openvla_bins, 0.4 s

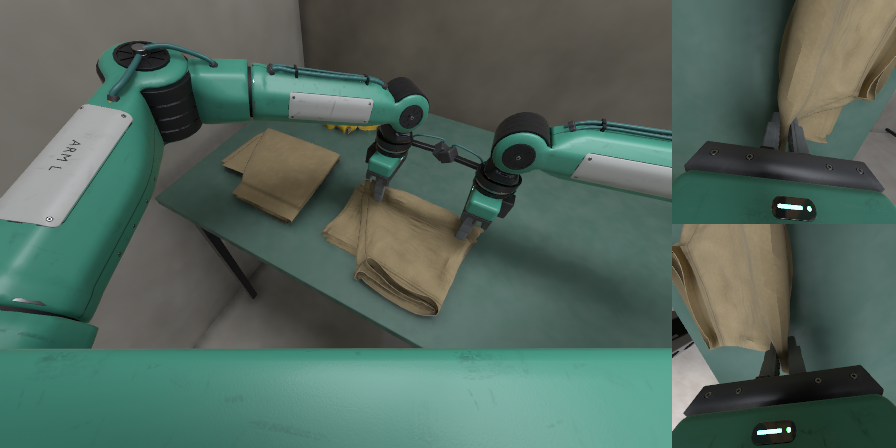R 264 13 563, -5 64 76, 50 -64 58, 12. L 102 -70 624, -6 65 76, -51 64 -58, 12. Base. Head 0 55. Camera 1351, 0 -57 -82

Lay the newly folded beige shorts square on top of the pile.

119 117 95 128 128 128 15 119 118 95 128 128 128 17 128 128 128 128 128
